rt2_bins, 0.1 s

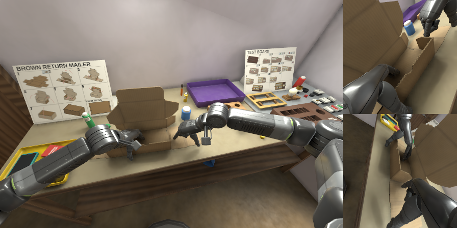R 443 -180 24, 2 -8 -100, 55 83 -5, 71, tips 15 -12 123, 15 106 124, 6 43 75, -10 40 66, -21 39 60. L 463 50 18, -3 -7 -100, -88 48 0, 96, tips 16 8 122, 21 -104 125, 4 -107 125, -13 -107 122, -28 -105 102. Base. Camera 110 -20 540, 71 -18 -69, -23 -97 2

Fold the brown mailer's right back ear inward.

0 139 122 137 133 136 119 65 128 128 128 128 128 128 128 128 128 128 128 128 128 128 128 128 128 128 128 128 128 0 128 128 128 128 128 128 128 128 128 128 128 128 128 128 128 128 128 128
